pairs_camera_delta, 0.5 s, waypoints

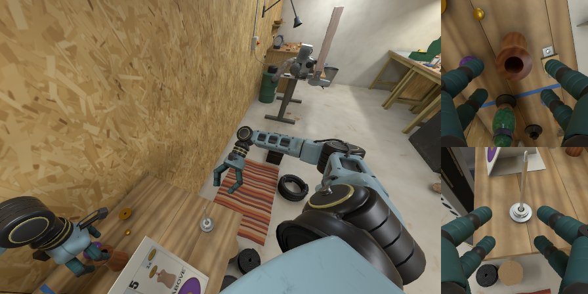R 15 155 575, -42 90 -12, -86 -35 37, 45, tips 19 -30 131, 19 31 131, -19 30 131, -19 -30 131. L -361 294 418, 0 73 68, 73 47 -50, 61, tips 19 39 131, 19 -39 131, -19 -39 131, -19 39 131. Base. Camera 664, 0 -73 -68

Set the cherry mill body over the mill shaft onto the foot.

R: position x=+0 y=+0 z=+0 thumb thumb_x=+0 thumb_y=+0 thumb_z=+0 index index_x=+0 index_y=+0 index_z=+0 middle middle_x=+0 middle_y=+0 middle_z=+0 ring ring_x=+0 ring_y=+0 ring_z=+0 | L: position x=+0 y=+32 z=+31 rotation rx=+0.4 ry=+0.2 rz=-0.3 grip=-23 thumb thumb_x=+0 thumb_y=-13 thumb_z=-1 index index_x=+0 index_y=+18 index_z=-2 middle middle_x=+0 middle_y=+18 middle_z=-2 ring ring_x=+0 ring_y=-18 ring_z=-2 | base forward=+0 left=+0 turn_left=+0.0
